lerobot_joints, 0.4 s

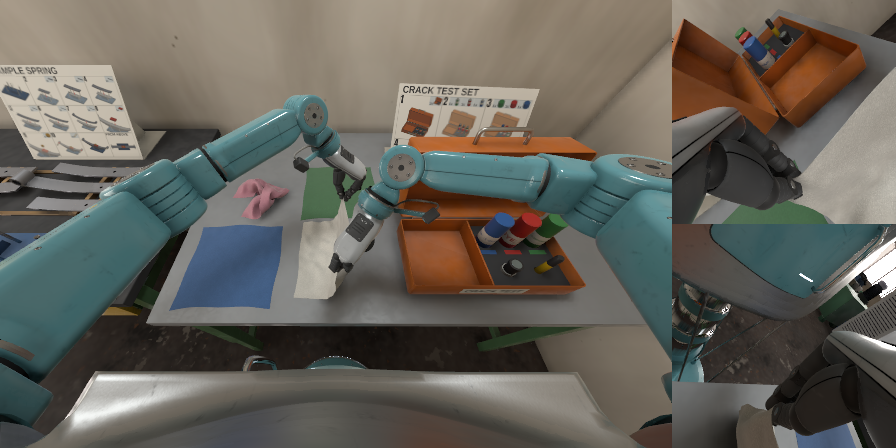R joints 81 30 -91 106 113 -65 -73, 326 -24 969, 0 11 -99, -74 67 7, 0, tips 11 41 124, 19 48 125, 4 51 126. L joints 75 7 -68 62 84 -73 -43, 525 -23 969, 0 11 -99, 0 99 11, 0, tips 14 -42 125, 21 -50 125, 5 -47 125. Torso joints 352. Base. Head 0 54. Camera 126 0 1398, 58 0 -81, 0 -100 0
{"right_j1.pos": 81.1, "right_j2.pos": 30.1, "right_j3.pos": -90.7, "right_j4.pos": 105.7, "right_j5.pos": 113.3, "right_j6.pos": -64.8, "right_j7.pos": -73.2, "right_grip.pos": 0, "right_thumb_x.pos": 11.1, "right_thumb_y.pos": 40.9, "right_thumb_z.pos": 124.4, "right_index_x.pos": 19.4, "right_index_y.pos": 47.8, "right_index_z.pos": 124.7, "right_middle_x.pos": 4.2, "right_middle_y.pos": 51.4, "right_middle_z.pos": 126.1, "left_j1.pos": 75.0, "left_j2.pos": 7.5, "left_j3.pos": -68.3, "left_j4.pos": 62.2, "left_j5.pos": 83.8, "left_j6.pos": -73.3, "left_j7.pos": -42.5, "left_grip.pos": 0, "left_thumb_x.pos": 14.1, "left_thumb_y.pos": -41.6, "left_thumb_z.pos": 124.6, "left_index_x.pos": 21.2, "left_index_y.pos": -49.6, "left_index_z.pos": 125.4, "left_middle_x.pos": 5.2, "left_middle_y.pos": -46.9, "left_middle_z.pos": 125.3, "t1.pos": 352.2, "forward.pos": 0.0, "left.pos": 0.0, "turn_left.pos": 0.0, "pan.pos": 0.1, "tilt.pos": 54.3}

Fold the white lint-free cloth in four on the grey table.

{"right_j1.pos": 78.4, "right_j2.pos": 35.6, "right_j3.pos": -90.5, "right_j4.pos": 107.1, "right_j5.pos": 113.0, "right_j6.pos": -65.4, "right_j7.pos": -78.2, "right_grip.pos": 0, "right_thumb_x.pos": 17.8, "right_thumb_y.pos": 62.9, "right_thumb_z.pos": 115.4, "right_index_x.pos": 19.2, "right_index_y.pos": 33.8, "right_index_z.pos": 118.5, "right_middle_x.pos": 4.4, "right_middle_y.pos": 43.8, "right_middle_z.pos": 122.0, "left_j1.pos": 74.7, "left_j2.pos": 1.2, "left_j3.pos": -69.4, "left_j4.pos": 55.1, "left_j5.pos": 81.9, "left_j6.pos": -71.3, "left_j7.pos": -43.5, "left_grip.pos": 0, "left_thumb_x.pos": 17.7, "left_thumb_y.pos": -63.1, "left_thumb_z.pos": 116.0, "left_index_x.pos": 19.4, "left_index_y.pos": -33.6, "left_index_z.pos": 118.4, "left_middle_x.pos": 4.9, "left_middle_y.pos": -40.5, "left_middle_z.pos": 122.4, "t1.pos": 352.2, "forward.pos": 0.0, "left.pos": 0.0, "turn_left.pos": 0.0, "pan.pos": 0.1, "tilt.pos": 54.3}
